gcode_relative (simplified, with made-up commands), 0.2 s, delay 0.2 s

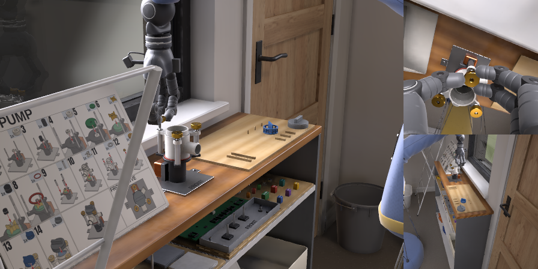R 687 210 1007, 0 0 -100, 34 -94 0, 14, tips 0 -20 159, 15 16 160, -15 16 160. Camera -175 1274 1427, 54 -78 -32, -82 -57 0

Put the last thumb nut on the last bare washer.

G91 G1 X-0.6 Y0.4 Z-4.7 A0.0 B0.0 C0.0 S0.0
